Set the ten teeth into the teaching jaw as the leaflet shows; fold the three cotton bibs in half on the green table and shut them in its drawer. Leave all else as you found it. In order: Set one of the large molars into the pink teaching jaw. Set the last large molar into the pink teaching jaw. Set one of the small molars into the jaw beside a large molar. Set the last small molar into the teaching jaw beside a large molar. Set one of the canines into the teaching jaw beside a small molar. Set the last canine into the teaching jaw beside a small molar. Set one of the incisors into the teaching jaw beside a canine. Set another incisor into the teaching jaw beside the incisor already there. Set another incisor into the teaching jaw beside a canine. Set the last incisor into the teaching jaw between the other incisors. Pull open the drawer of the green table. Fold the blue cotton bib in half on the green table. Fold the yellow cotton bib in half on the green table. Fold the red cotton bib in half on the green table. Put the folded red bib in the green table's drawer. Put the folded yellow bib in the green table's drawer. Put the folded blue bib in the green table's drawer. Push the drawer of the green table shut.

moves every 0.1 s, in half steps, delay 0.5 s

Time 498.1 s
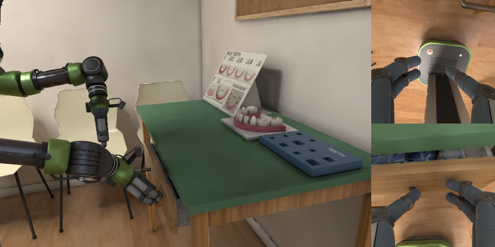C518 R473608429569569521530500404038t500472645i512528646m488527647e367532370 L426586480499600500530501405038t500528646i512473647m488473647e337533484

hold
hold
R504500501
R506500501
R510500503
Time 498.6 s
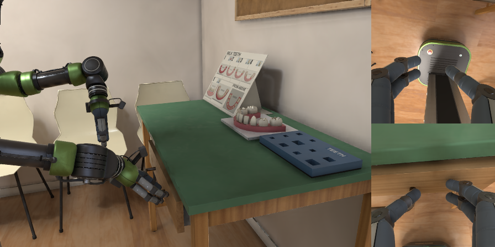C518 R476608430571567522529500404038t500472645i512528647m488527647e370533372 L426586480499600500530501405038t500528646i512473647m488473647e337533484

R510500503
R510500503
R510500503
R508500503
R508500503i500499500
hold
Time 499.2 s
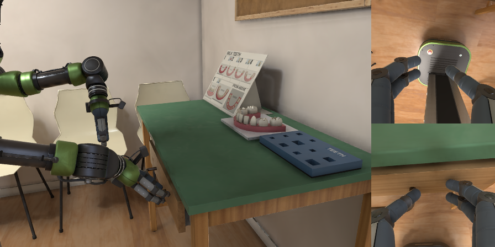C518 R477608431571567522529500404038t500472645i512528647m488527647e371534372 L426586480499600500530501405038t500528646i512473647m488473647e337533484

hold
hold
R500498500
R502498500
R504498501
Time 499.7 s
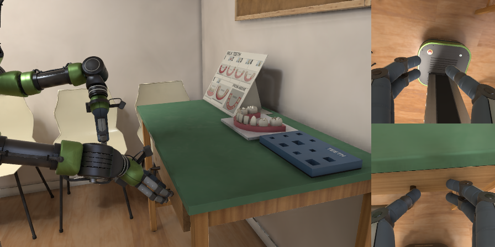C518 R480608431571567522530500404038t500472645i512528647m488527647e373534373 L427587480499600500530501405038t500528646i512473647m488473647e337533484

R504500501
R504500501
Ri500501500
hold
hold
R506500503
R508498503
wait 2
R502496500i500502501
R496490497500498502500
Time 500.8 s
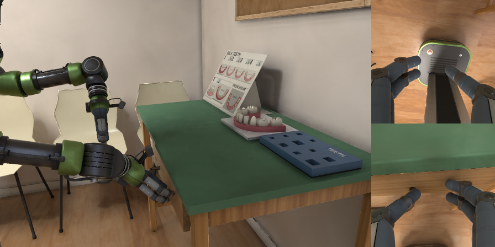C518 R480608431571567522529500404038t500472645i512527646m488527647e373534373 L426586480499600500530501405038t500528646i512473647m488473647e337533484

R485484494497498504500
R473480490497498508500i500501501
R460476486497498510500
R454470483496500512500t500497500i500502500m500503500 Lt500503500i500497500m500497500
R450468481496500516500
R450468481493500519500t500496500i500503499m500504500 Lt500503500i500496500m500496500
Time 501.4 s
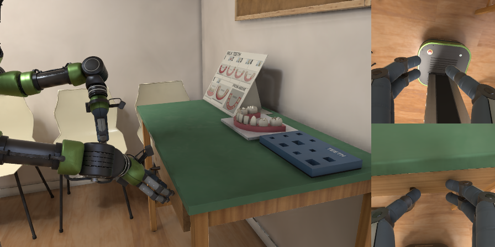C518 R480608431571567522529500404038t500472645i512527646m488527647e373534373 L426586480499600500530501405038t500528646i512473647m488473647e337533484

R456470483493500521500t500495500i500504500m500505500 Lt500505500i500495500m500495500
R460472486493500521500 Lt500503500
R464476487493500521500t500494500i500506500m500506500 Lt500507500i500494500m500493500
R466478487493500523500t500496500i500504500m500504500 Lt500503500i500497500m500497500
R469478487493500523500t500493500i500507500m500507500 Lt500508500i500492500m500493500
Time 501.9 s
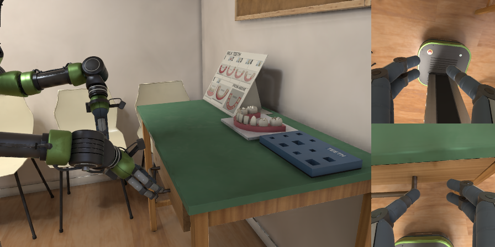C518 R472602428565573520530500405042t500470645i512530647m488529647e366532370 L426587480499600500530501405041t500530646i512471647m488471647e337533484

R469478489493500523500t500496500i500504500m500504500 Lt500503500i500496500m500497500
R469478489493500523500t500492500i500508500m500508500 Lt500508500i500492500m500492500
R469478489493500523500t500497500i500504500m500504500 Lt500503500i500497500m500496500
R469478489493500523500t500492500i500508500m500508500 Lt500509500i500492500m500491500
R469478489493500523500t500497500i500504500m500504500 Lt500504500i500496500m500496500
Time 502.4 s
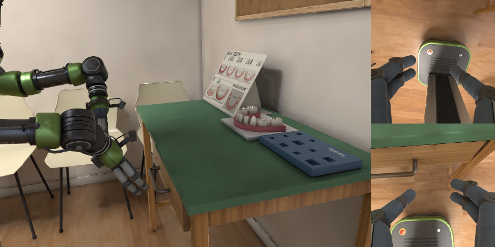C518 R463597425552584516530500405055t500463645i512535647m488535647e361530369 L426587480499600500530501405054t500536646i512465647m488465647e337533484

R469478489493500523500t500491500i500508500m500509500 Lt500509500i500491500m500491500
R469478489493500521500t500496500i500504500m500504500 Lt500504500i500496500m500496500
R473482490493500519500t500491500i500509500m500509500 Lt500509500i500491500m500491500
R477484491495500518500t500496500i500504500m500504500 Lt500504500i500495500m500496500
R483488493496500514500t500492500i500508500m500509500 Lt500508500i500491500m500491500
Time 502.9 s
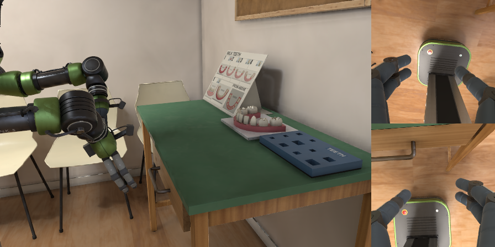C518 R456592422536592511530500405070t500456646i512543647m488543647e361530369 L426587480499600500530501405069t500544646i512458647m488457647e337533484

R486490496497500510500m500506500
hold
hold
R498500500500500502500
hold
